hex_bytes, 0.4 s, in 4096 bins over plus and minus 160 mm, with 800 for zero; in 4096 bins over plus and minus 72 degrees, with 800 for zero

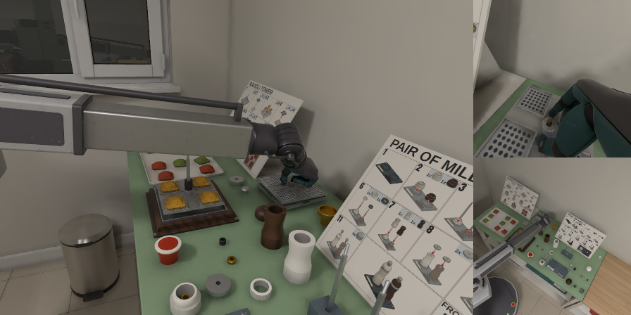R 186 404 772, -20 89 41, 93 3 38, 17, tips 15 22 122, 15 70 123, 6 36 87, -9 32 78, -18 32 70. Base. Camera 452, 2 40 92, 100 -4 0

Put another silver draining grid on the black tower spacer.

800800800800800800EE780284C80080481D7FD800800800800800800800800800800800800
